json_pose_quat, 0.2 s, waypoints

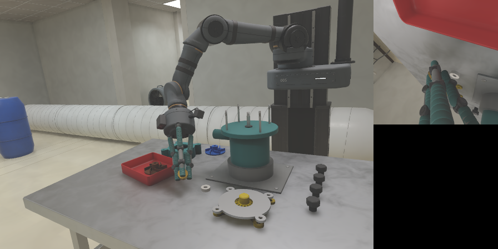R 683 -187 806, 58 39 -71, -61 -38 -70, 22. Camera 1204 192 1104, -81 -54 -23, -54 84 -9
{"arm": {"position": [0.683, -0.187, 0.806], "rotation": [0.336, -0.812, 0.445, -0.173], "gripper": 0.022}}

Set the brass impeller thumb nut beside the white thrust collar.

{"arm": {"position": [0.682, -0.187, 0.792], "rotation": [0.361, -0.800, 0.439, -0.195], "gripper": 0.012}}
